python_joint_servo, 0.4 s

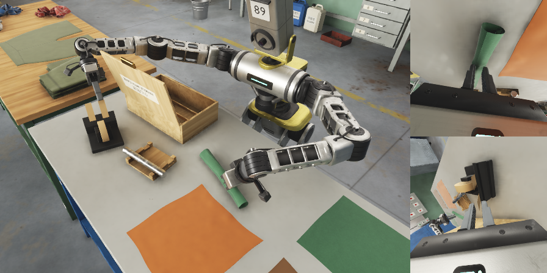R joints 108 47 -112 23 -33 99 2, 557 -436 130, 25 65 -72, -27 -67 -69, 15. L joints 100 44 -99 79 -53 83 -77, 485 168 41, -18 -47 -87, 94 -35 0, 16. Torso joints 227. Base. Camera 1009 524 780, -56 -51 -66, -67 74 0
right.servo_j([1.881, 0.826, -1.961, 0.400, -0.572, 1.723, 0.043])
right.gripper.move(0.015)
left.servo_j([1.750, 0.765, -1.720, 1.385, -0.928, 1.447, -1.352])
left.gripper.move(0.016)
torso.move(0.227)
base.move(0.000, 0.000, 0.000)

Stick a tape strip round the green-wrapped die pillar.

right.servo_j([1.878, 0.860, -1.958, 0.507, -0.577, 1.649, 0.066])
left.servo_j([1.746, 0.763, -1.723, 1.385, -0.933, 1.441, -1.351])
